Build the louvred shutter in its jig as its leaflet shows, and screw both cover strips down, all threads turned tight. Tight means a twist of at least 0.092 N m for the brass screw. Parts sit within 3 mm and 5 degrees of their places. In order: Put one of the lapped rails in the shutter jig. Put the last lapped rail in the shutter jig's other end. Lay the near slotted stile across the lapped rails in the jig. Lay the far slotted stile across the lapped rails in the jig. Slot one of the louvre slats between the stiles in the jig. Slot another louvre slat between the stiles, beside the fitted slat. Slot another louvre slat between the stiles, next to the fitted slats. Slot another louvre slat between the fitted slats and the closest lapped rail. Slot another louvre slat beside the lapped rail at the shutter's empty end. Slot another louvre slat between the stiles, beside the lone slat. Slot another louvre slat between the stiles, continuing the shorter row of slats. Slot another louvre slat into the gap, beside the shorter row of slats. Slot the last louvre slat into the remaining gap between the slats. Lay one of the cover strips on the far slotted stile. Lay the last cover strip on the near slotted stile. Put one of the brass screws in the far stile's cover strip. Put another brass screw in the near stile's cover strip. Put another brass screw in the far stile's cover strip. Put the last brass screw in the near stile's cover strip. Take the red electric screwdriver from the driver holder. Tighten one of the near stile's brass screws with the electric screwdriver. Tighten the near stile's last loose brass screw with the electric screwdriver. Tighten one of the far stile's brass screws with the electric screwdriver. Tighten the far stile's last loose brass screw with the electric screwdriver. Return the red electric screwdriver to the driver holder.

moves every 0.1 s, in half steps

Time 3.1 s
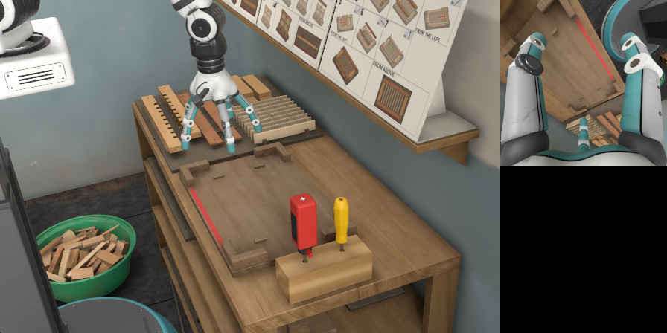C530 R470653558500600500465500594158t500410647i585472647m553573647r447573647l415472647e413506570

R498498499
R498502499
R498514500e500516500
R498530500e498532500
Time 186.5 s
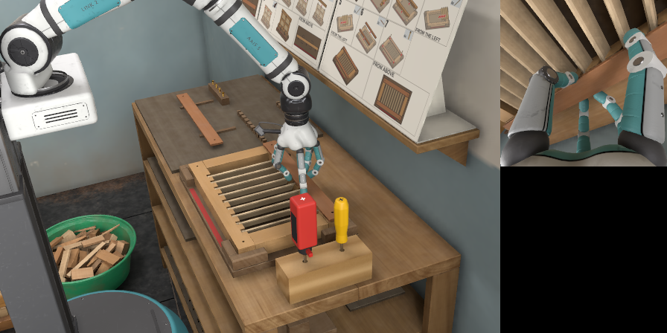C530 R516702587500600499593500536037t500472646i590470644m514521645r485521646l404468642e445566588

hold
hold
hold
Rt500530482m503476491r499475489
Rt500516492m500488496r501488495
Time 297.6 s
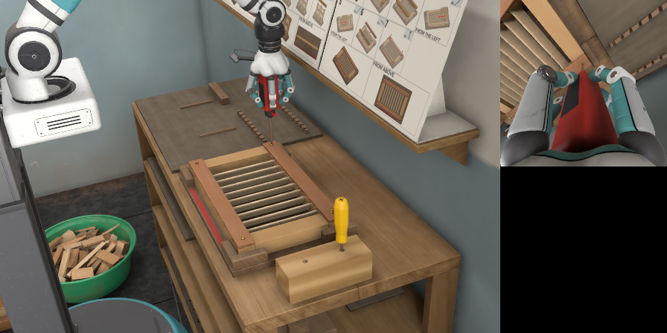C530 R501668629495600504593503535038t500471645i527489646m519520645r493524644l476497644e428541600

R500492500500482498500i460513472m478472476r516468475l534508476
R500496500500482498500
R498496499500482500500
R498496499500482500500
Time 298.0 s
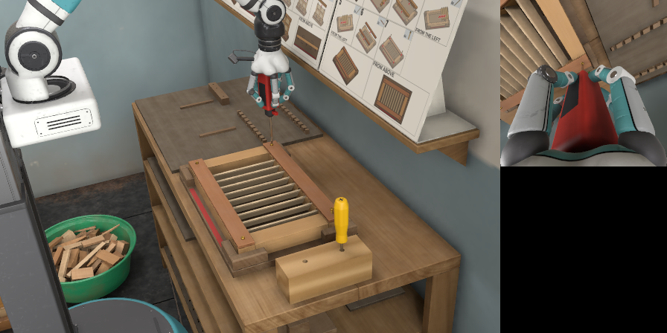C530 R501668629495600503588503548039t500471645i527489646m520520645r494525644l476497644e428541600

R500494498500482500500i460512472m478471476r516468475l533509476
R500494498500480500500
R498494499500482500500
R498494499500488500500
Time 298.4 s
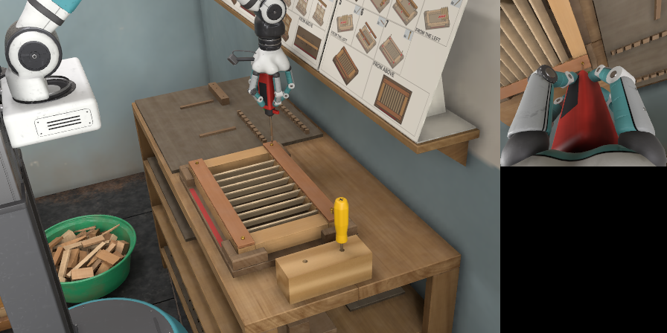C530 R501667629495600502581503559039t500471645i527488646m521519645r494525644l477498644e428541600

hold
Ri460511472r516468476l532509476
hold
R498496499
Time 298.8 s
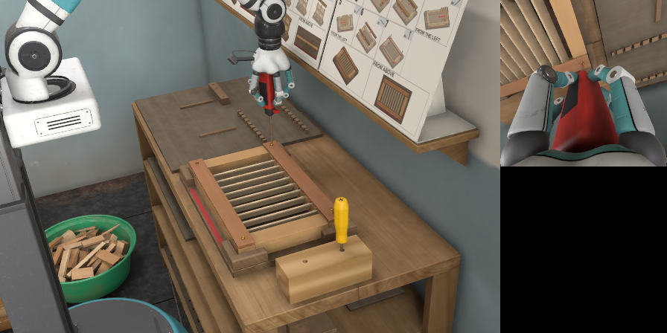C530 R501667629495600502580503560039t500471645i527488646m521519645r495525644l477498644e428541600

R498486499
R501476494
R508464473500504500500m478471476r516469475l532509476
R516460447502508500500
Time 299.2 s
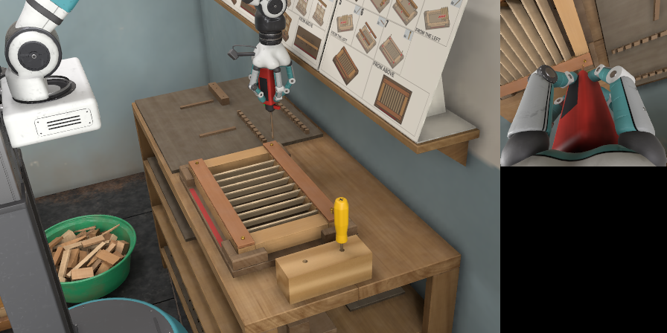C530 R502662626495600502581503558039t500471645i527488646m522519645r496525644l477499643e427540599

R527468414502512500500
R536482391500516500500
R542490379500518500500i459512471r514469477l531508477
R540492380500518500500
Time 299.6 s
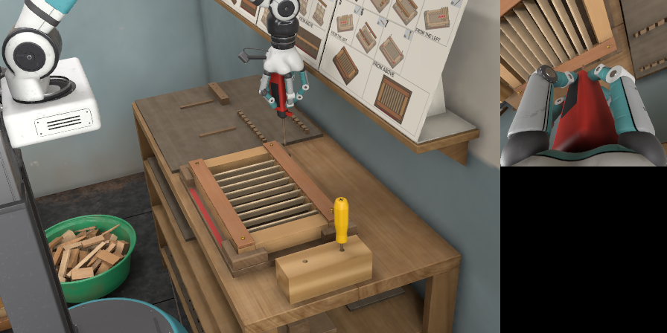C530 R510659603496600503588502548039t500471645i527487646m522518645r497525643l477499643e428539589

R540492380500518500500
R540492382498518500500
R540490382498518500500
R538492382500518500500
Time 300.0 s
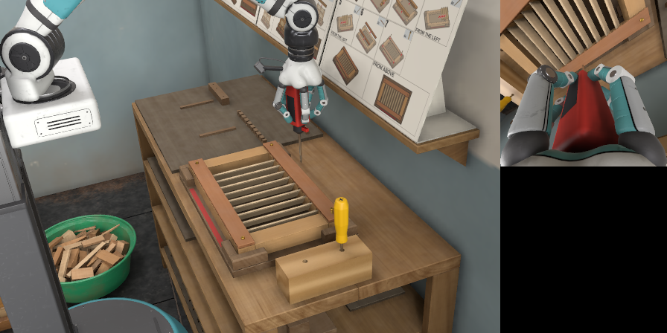C530 R519658578496600504593503536039t500471645i527487646m522518645r497525643l477499643e433542579

R538490380500518498500
R540492380500516498500
R540492382500516500500
R537494387498518500500
